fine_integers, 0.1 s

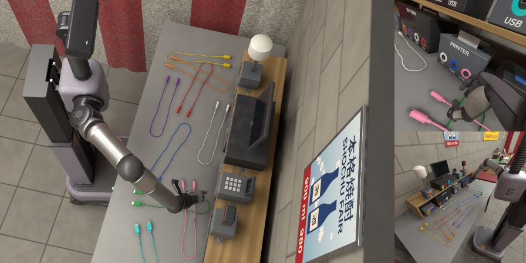R 506 -334 50, -1 48 -87, 100 3 0, 15, tips 14 20 91, 14 58 91, 5 36 62, -9 33 55. Base. Camera 385 -857 1816, 7 42 -91, 100 0 7
50575,-33370,5045,-19038,-19652,-4930,1482,1366,1961,9055,1415,5774,9146,518,3633,6218,-869,3348,5534,0,0,0

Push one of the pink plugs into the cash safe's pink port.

50417,-32059,3256,-19124,-19568,-4957,1048,1466,2461,8855,1515,5174,8846,518,3633,6018,-869,3448,5333,-16,9,1
